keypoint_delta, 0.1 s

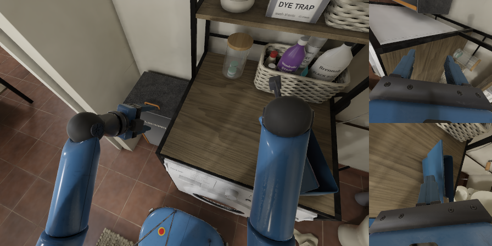R 263 436 244, 43 80 41, 85 -51 10, 0. L -153 483 298, 38 73 56, 28 -67 69, 64. Base. Camera 1555, -5 87 49, 100 5 0

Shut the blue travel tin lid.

R502512499498500500498501500 L501499500 B500500500
